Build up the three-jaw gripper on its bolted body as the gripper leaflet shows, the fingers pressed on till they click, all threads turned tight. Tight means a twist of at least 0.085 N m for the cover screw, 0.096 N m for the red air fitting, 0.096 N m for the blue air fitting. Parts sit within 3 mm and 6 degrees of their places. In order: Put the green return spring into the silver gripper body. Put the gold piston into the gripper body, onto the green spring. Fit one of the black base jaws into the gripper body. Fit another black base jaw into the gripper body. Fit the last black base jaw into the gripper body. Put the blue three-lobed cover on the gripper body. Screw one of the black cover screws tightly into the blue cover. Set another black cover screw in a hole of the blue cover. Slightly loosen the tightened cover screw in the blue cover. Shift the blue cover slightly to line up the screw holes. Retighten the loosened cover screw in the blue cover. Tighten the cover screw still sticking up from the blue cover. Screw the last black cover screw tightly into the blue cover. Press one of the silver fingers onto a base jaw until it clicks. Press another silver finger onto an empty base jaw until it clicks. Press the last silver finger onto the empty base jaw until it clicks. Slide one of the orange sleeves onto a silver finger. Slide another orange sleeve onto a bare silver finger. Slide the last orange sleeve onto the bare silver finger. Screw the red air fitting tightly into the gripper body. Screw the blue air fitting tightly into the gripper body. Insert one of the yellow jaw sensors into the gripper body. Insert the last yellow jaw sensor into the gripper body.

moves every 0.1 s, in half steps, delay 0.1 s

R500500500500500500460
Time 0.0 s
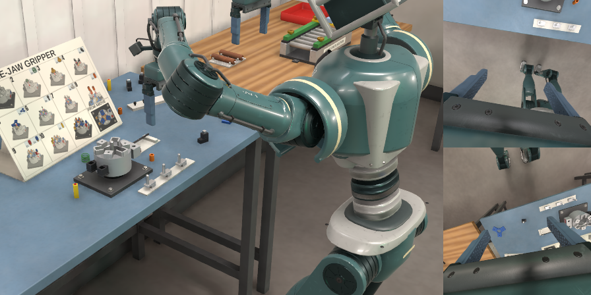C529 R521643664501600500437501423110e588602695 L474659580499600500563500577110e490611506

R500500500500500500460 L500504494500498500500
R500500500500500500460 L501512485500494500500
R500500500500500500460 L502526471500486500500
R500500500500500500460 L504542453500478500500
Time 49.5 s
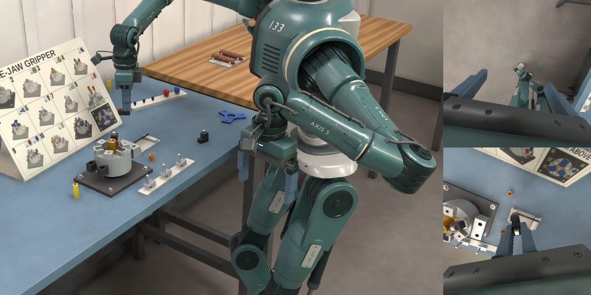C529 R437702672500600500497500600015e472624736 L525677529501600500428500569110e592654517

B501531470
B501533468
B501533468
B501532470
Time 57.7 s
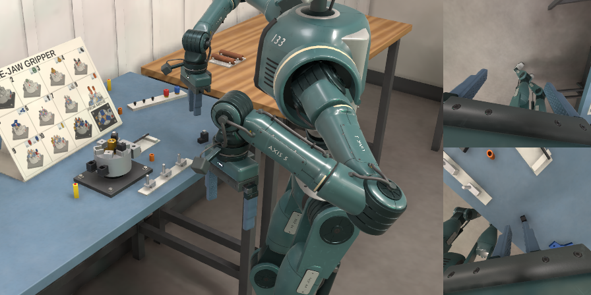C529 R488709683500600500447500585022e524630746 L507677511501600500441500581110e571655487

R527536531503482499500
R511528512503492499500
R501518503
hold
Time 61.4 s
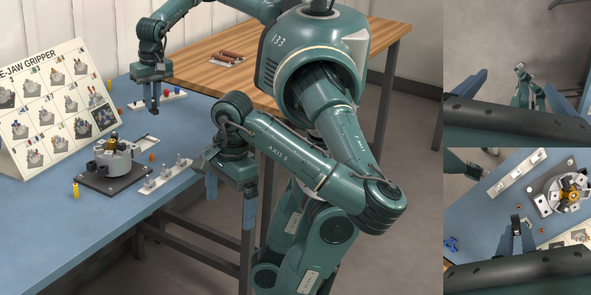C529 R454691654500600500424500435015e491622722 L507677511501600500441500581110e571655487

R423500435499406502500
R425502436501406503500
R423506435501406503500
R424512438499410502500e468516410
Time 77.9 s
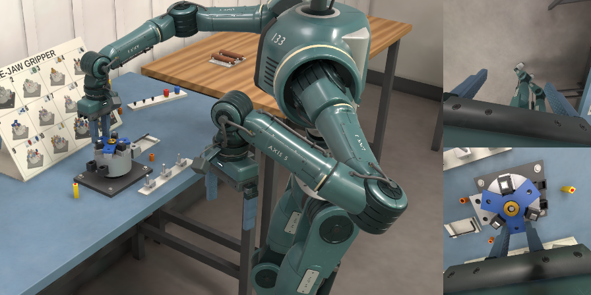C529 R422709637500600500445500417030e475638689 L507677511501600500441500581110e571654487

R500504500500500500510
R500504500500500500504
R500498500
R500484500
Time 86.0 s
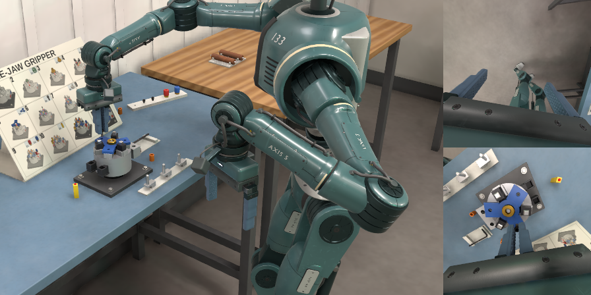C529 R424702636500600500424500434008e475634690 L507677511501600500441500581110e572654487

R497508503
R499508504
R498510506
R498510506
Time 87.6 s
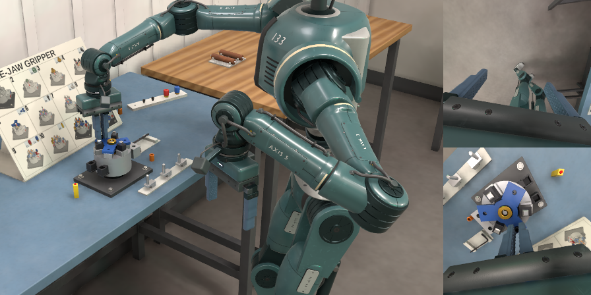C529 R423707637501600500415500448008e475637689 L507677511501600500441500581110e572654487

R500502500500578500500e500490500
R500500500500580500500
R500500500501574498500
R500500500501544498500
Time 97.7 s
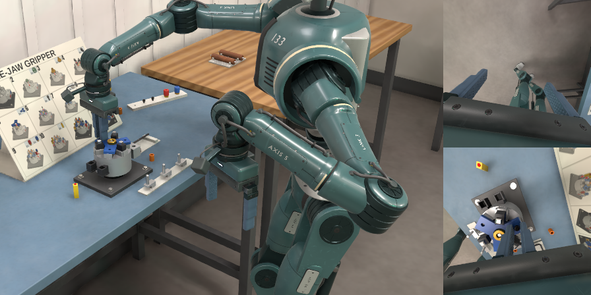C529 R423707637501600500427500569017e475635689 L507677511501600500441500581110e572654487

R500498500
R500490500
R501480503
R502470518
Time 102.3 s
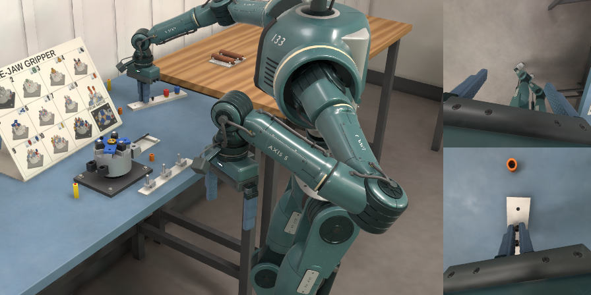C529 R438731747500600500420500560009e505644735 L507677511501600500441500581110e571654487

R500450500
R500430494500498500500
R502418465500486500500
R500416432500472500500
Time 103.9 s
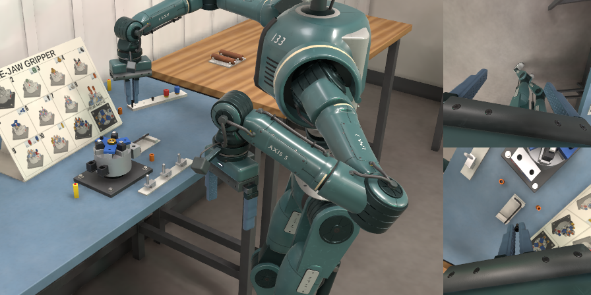C529 R440698666501600500413501451009e490629721 L507677511501600500441500581110e571654487

R503498376500448500500
R501498380500450500500
R502504397498458499500
R501508418498466499500
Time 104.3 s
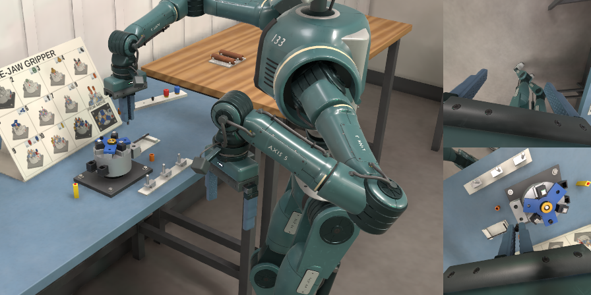C529 R440698643502600501434502425009e481629708 L507677511501600500441500581110e571654487

R500512451500480500500
R501516479500492500500
R500512494
hold
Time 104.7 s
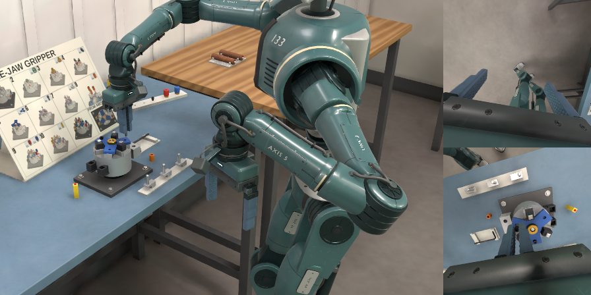C529 R440700634502600501444502417009e477631698 L507677511501600500441500581110e571654487

R500500500499500502500
hold
hold
hold
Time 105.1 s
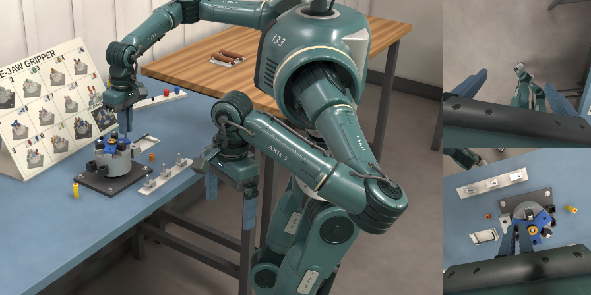C529 R440701634501600500444501417009e477631698 L507677511501600500441500581110e571654487

R499504502
R499506504
R498508506
R496508505
R497510503
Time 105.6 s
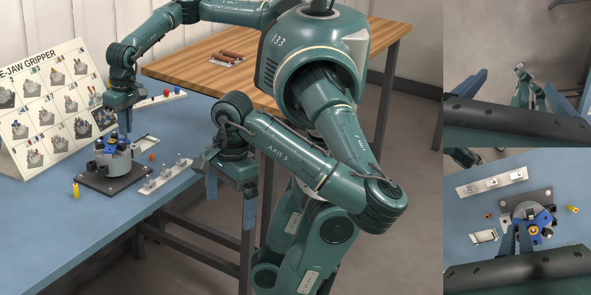C529 R440702635501600500444501417009e477632698 L507677511501600500441500581110e571654487

R497508503
R497508503
R497508503
R497508503
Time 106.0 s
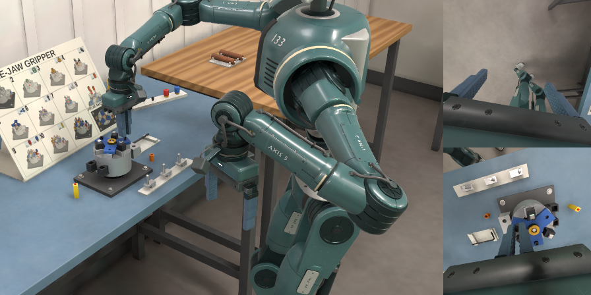C529 R439703635501600500444501417009e477633699 L507677511501600500441500581110e571654487

R497508503
R499512502
R503516499
R500500500
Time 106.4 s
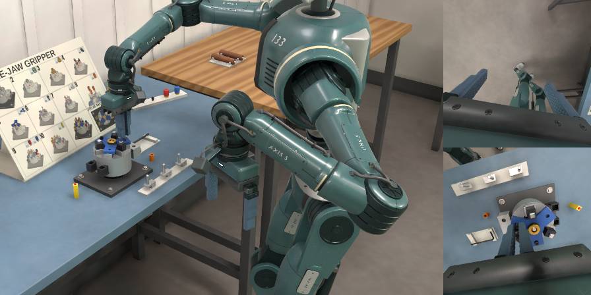C529 R439704636501600500444501417009e477633699 L508677511501600500441500581110e571654487

R503496499
R501498498
hold
hold
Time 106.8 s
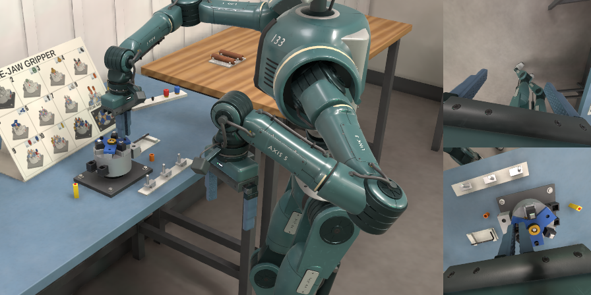C529 R439704636501600500444501417009e477634698 L507677511501600500441500581110e571654487

hold
R503498499504500506500
R504498499506500513500
R503498499508500513500
R502498501507500511500
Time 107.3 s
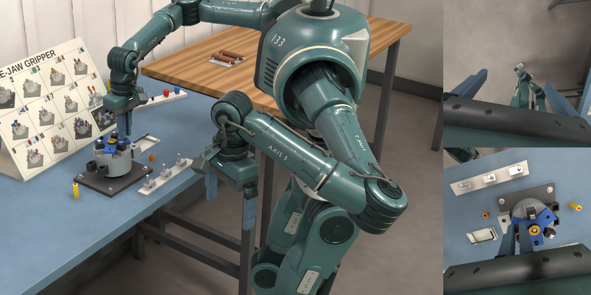C529 R439704636497600503444501417009e477633699 L507677511501600500441500581110e571654487

R502498501504500508500
hold
hold
hold
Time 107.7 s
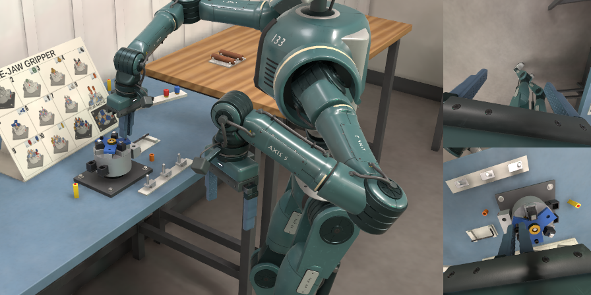C529 R440704636491599506444500417009e477631698 L507677511501600500441500581110e571654487

R497504501
R497506503501500498500
R497508503
R497506503
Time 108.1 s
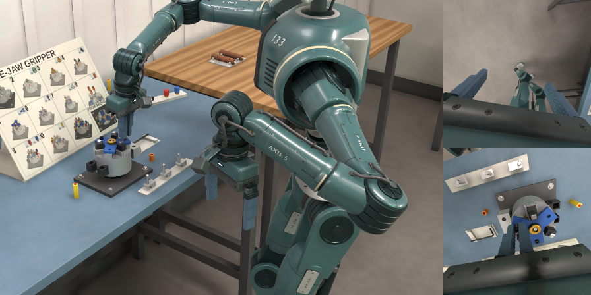C529 R439705636492599506444501417009e477632698 L507677511501600500441500581110e571654487

R499506502
R500506500
R501506498
hold
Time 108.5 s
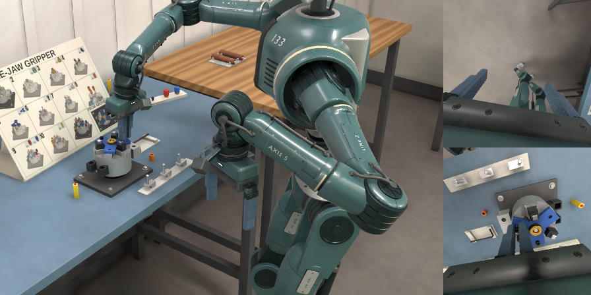C529 R439706636492599506444501417009e477633698 L507677511501600500441500581110e571654487

R499500496
hold
R499500496
hold
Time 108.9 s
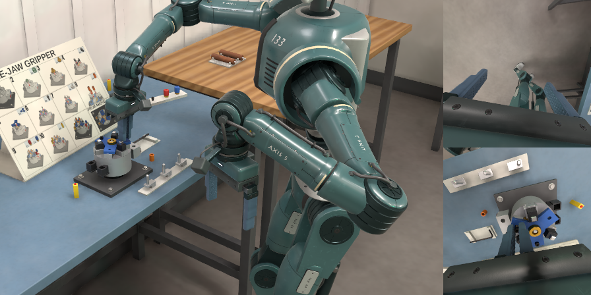C529 R439706636492599507444501417009e477633697 L507677511501600500441500581110e571654487

hold
R501500498500500500495
R501500498500500500495
R501498498500500500495
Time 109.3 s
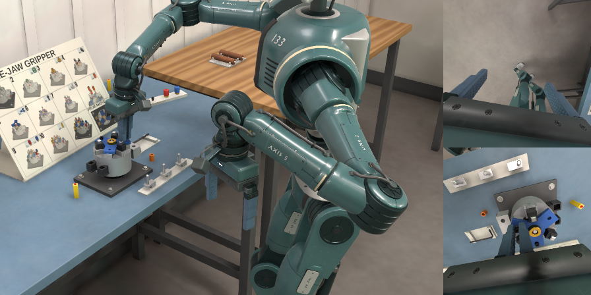C529 R439706636492599507444501417009e477633697 L507677511501600500441500581110e571654487

hold
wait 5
R499498496
hold
hold
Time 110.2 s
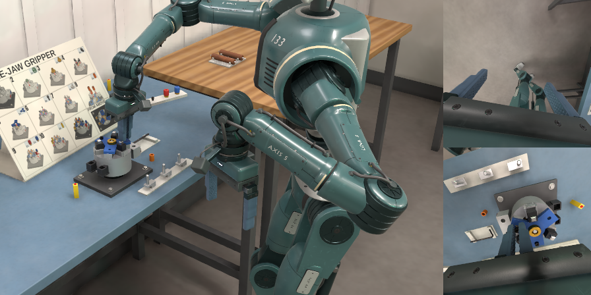C529 R439706636492599507444502417008e477633697 L507677511501600500441500581110e571654487

hold
R500498494
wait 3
R499498491
hold
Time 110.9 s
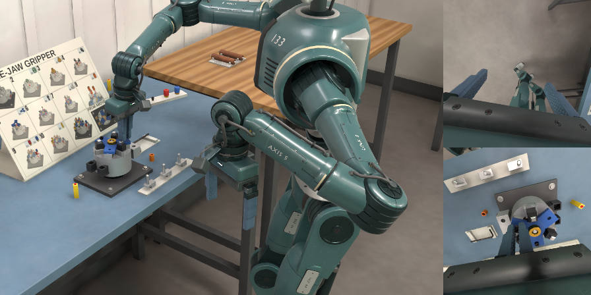C529 R439706636492599508444502417008e477633697 L507677511501600500441500581110e571654487

R500500500500500500500
R500500500497500501500
hold
hold
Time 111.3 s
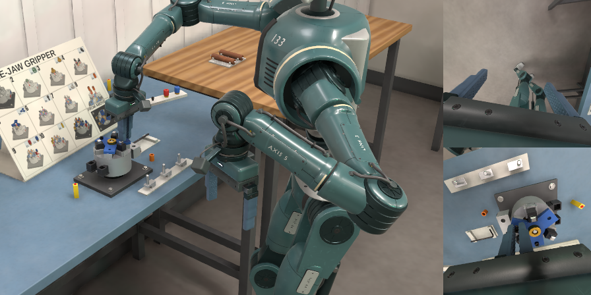C529 R439706636492599508444502417008e477633697 L507677510501600500441500581110e571654487

hold
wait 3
R501502498
R501506498
hold
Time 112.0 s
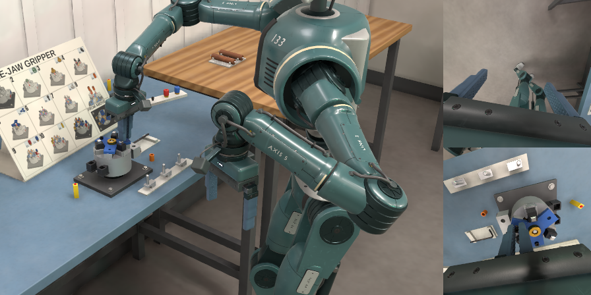C529 R439706636492599507443501418008e477633697 L507677511501600500441500581110e571654487

R501506498
R501506498
hold
R500500500500500500500
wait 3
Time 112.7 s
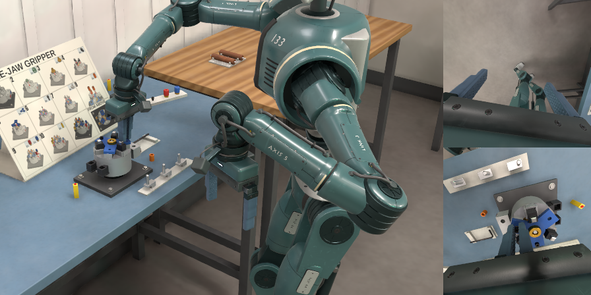C529 R439707636492599507443501418008e477633697 L507677511501600500441500581110e571654487

hold
hold
R501500498498500499510
R501500498498498499506
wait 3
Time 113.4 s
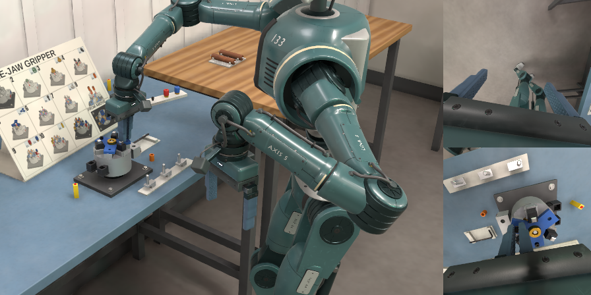C529 R439707636492599507444501417008e477633697 L507677511501600500441500581110e571654487

hold
hold
R500492500
R500482500
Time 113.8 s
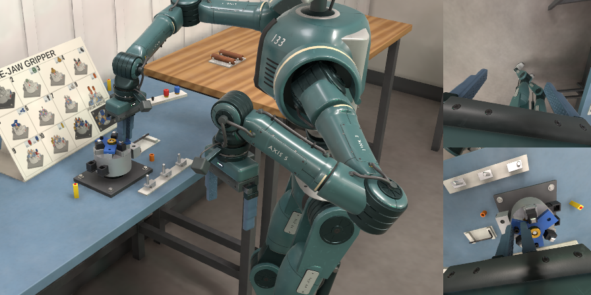C529 R439707635492599506444501417014e477633697 L507677511501600500441500581110e571654487

R500462500500506500500
R498444499500516500500
R494450500499542497500
R487470502497570497500
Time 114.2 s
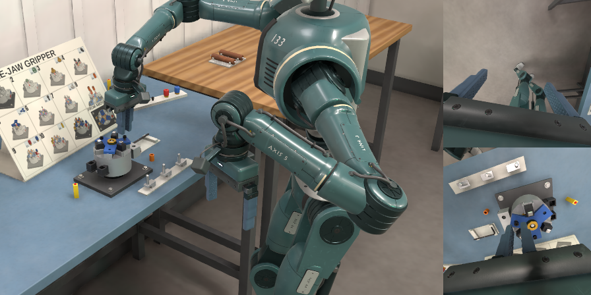C529 R439697635492599507437501423014e477628697 L507677511501600500441500581110e571654487

R484486503497586497500
R484490503496590499500
R483494500498592499500
R483494500498590499500
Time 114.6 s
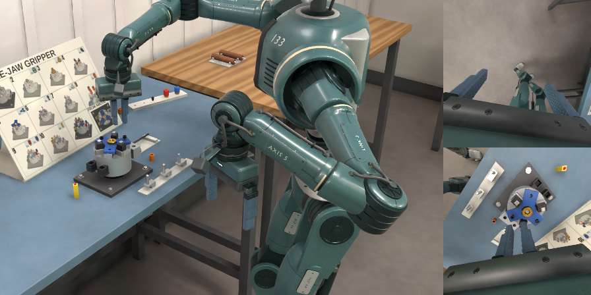C529 R436694636498600507405501468014e477628695 L507677511501600500441500581110e571654487

R483494500496588501500
R482494502496590501500
R480496502497590501500e500492494
R481496500497588501500
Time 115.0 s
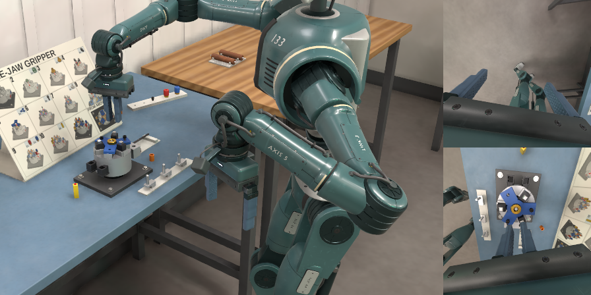C529 R432693636503600505406501535014e476629693 L507677511501600500441500581110e571654487

R481496500497590501500
R480500502499592502500
R480508502499590504500
R480518502499590504500
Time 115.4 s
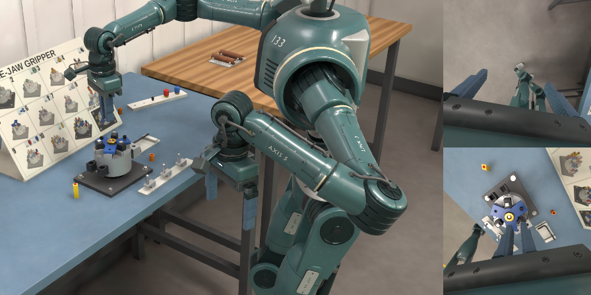C529 R428692636504600501450501586014e476628692 L507677511501600500441500581110e571654487

R480532502499586502500
R482546502501578503500
R489542501501552503500
R496530501
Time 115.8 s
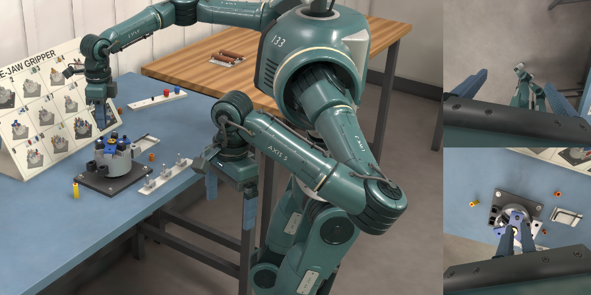C529 R423700637501600499516500599014e475632690 L507677511501600500441500581110e571654487

R500516500500504500500
R500506500
hold
hold
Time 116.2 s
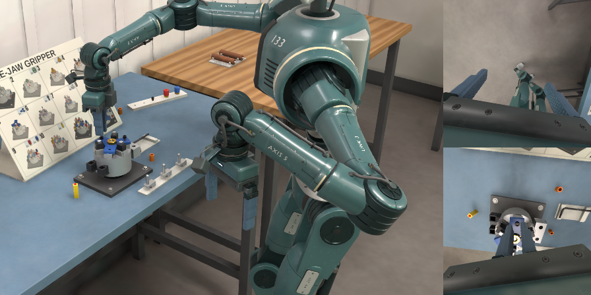C529 R423703637501600499521500598014e475633690 L507677511501600500441500581110e571654487

R500502500
R500506500
R500512500
R498516499
R498514499
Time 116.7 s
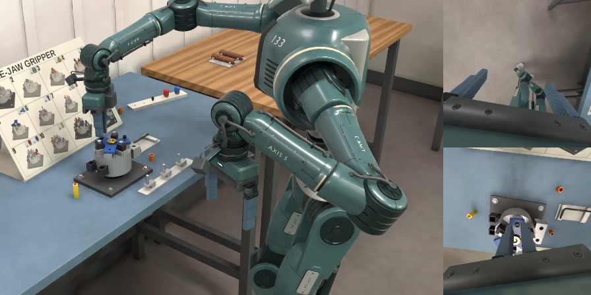C529 R423705637501600499520500598014e475634689 L507677511501600500441500581110e571654487

R500510500
hold
hold
hold
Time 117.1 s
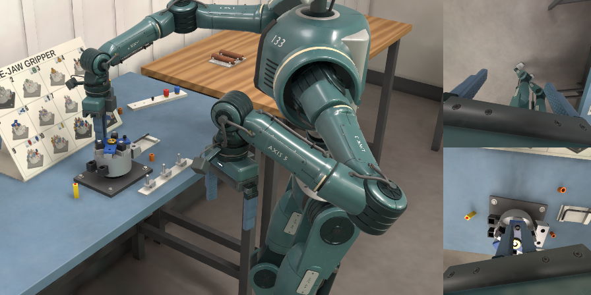C529 R423707636501600499520501598014e475635689 L507677511501600500441500581110e571654487

R500500500502500501485
R500500500501492503500
R500500500499456502500
R500500500500418500500
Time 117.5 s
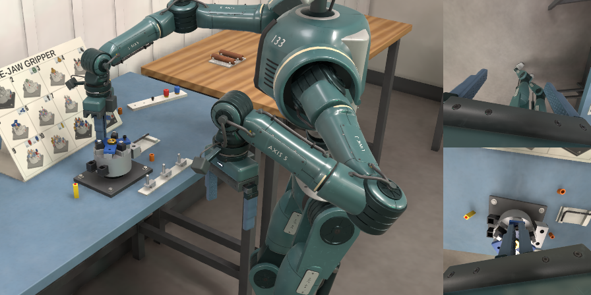C529 R423707637500600500506500600007e475635689 L507677511501600500441500581110e571654487

R500500500500398500500
R500500500500394500500
R500500500500394500500
R500500500500396500500
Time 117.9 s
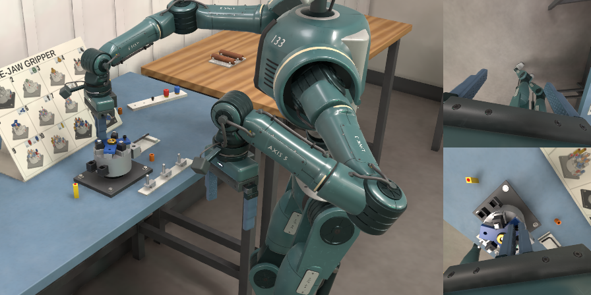C529 R423707637500600500442500582007e475636689 L507677511501600500441500581110e571654487

R500500500500394500500
R500500500500394500500
R500500500500394500500
R500500500500394500500e499496497
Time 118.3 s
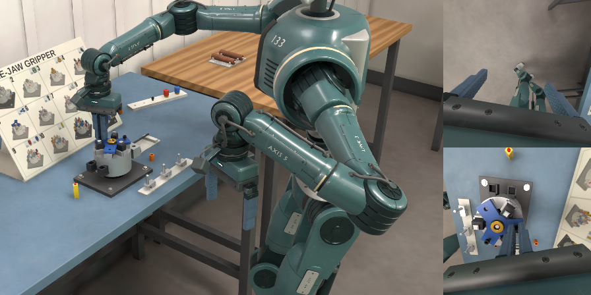C529 R423707637500600500401500516007e475637689 L507677511501600500441500581110e571654487

R500500500500396500500
R500500500500396500500
R500500500500394500500
R500500500500400500500
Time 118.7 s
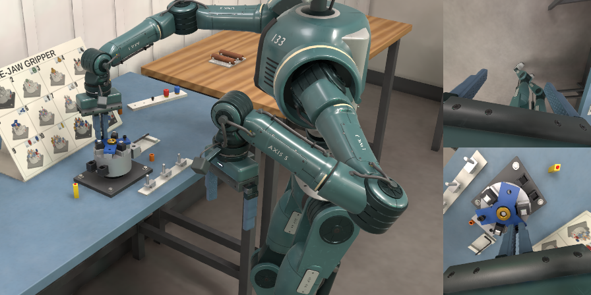C529 R423707637500600500420500441007e475636689 L507677511501600500441500581110e571654487

R500500500500440500500
R500500500500478500500
hold
hold
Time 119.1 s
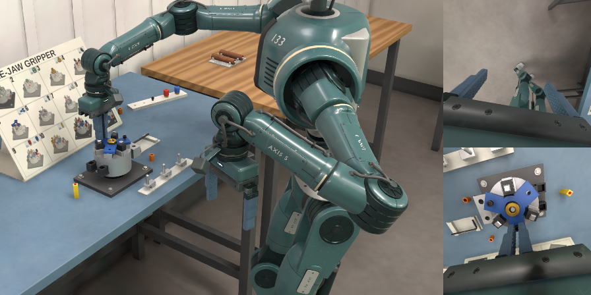C529 R423707637500600500447500415007e475637689 L507677511501600500441500581110e571654487

R500500500500500500528
hold
hold
hold
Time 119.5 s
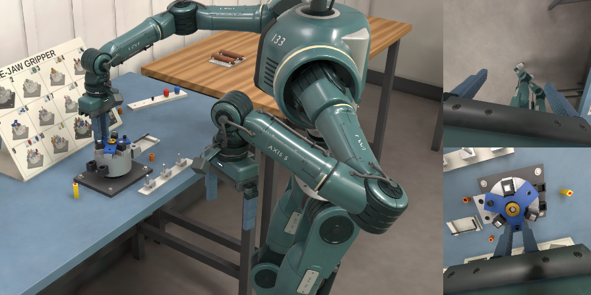C529 R423707637500600500447500415023e475637689 L507677511501600500441500581110e571654487

hold
hold
R498500499
R496500501500498500500
R493502502500496500500
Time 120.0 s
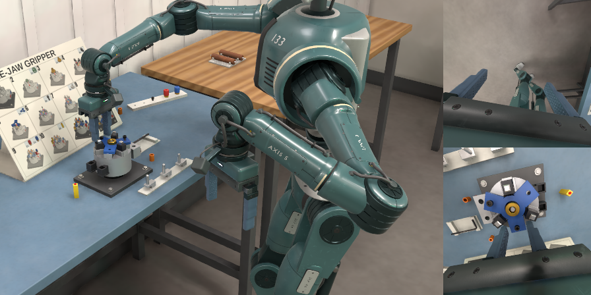C529 R423707637500600500447500415035e475637689 L507677511501600500441500581110e571654487

R496502501500496500500
R500502500
R500506500
R499510502
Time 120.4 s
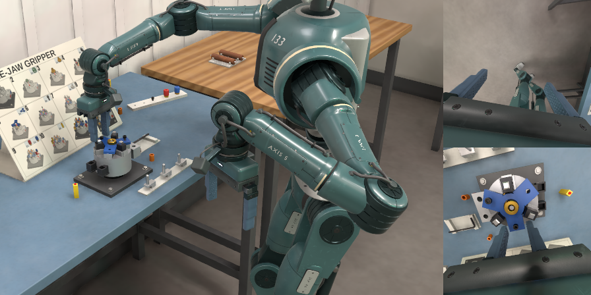C529 R422707637500600500449500414035e475637689 L507677511501600500441500581110e571654487

R500510500
R500508500
hold
hold
